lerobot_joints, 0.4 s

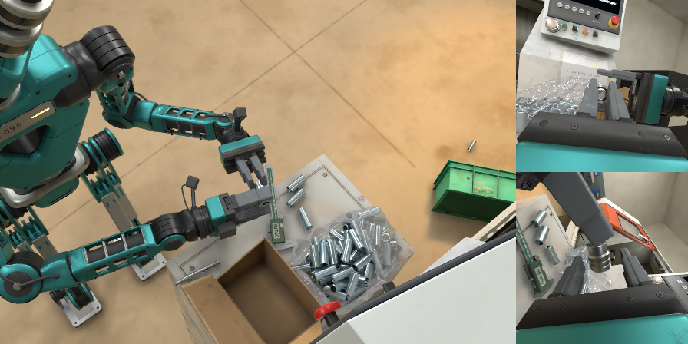R joints 55 -11 -76 68 -139 5 -81, 453 330 146, 30 96 -1, 0 1 100, 60. L joints -16 1 37 118 -62 48 -89, 405 346 151, 88 -28 39, -30 -95 0, 18. Torso joints 166. Camera 832 -23 1245, -35 31 -88, 61 79 3
{"right_j1.pos": 55.0, "right_j2.pos": -11.4, "right_j3.pos": -76.3, "right_j4.pos": 67.9, "right_j5.pos": -139.2, "right_j6.pos": 4.5, "right_j7.pos": -80.7, "right_grip.pos": 64, "left_j1.pos": -15.8, "left_j2.pos": 1.2, "left_j3.pos": 37.1, "left_j4.pos": 118.3, "left_j5.pos": -62.1, "left_j6.pos": 47.7, "left_j7.pos": -89.2, "left_grip.pos": 19, "t1.pos": 166.0}

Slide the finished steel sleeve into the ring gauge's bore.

{"right_j1.pos": 50.6, "right_j2.pos": -5.1, "right_j3.pos": -73.0, "right_j4.pos": 78.5, "right_j5.pos": -141.6, "right_j6.pos": 9.0, "right_j7.pos": -81.8, "right_grip.pos": 70, "left_j1.pos": -13.3, "left_j2.pos": 5.2, "left_j3.pos": 40.3, "left_j4.pos": 112.7, "left_j5.pos": -59.2, "left_j6.pos": 50.3, "left_j7.pos": -89.1, "left_grip.pos": 0, "t1.pos": 166.0}
